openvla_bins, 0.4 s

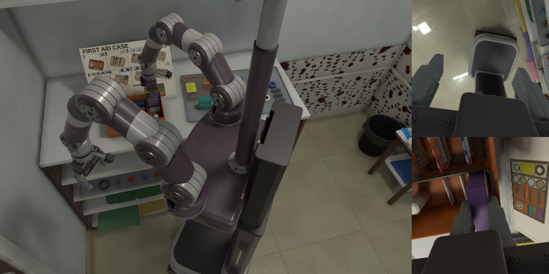R -258 -207 1493, -4 57 82, -23 -81 55, 22. L -394 133 1089, -2 61 79, 36 -74 57, 94. Base. Camera 1168, 2 -61 -80

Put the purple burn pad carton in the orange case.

128 132 133 128 128 128 33 128 128 128 128 128 128 255 128 128 128
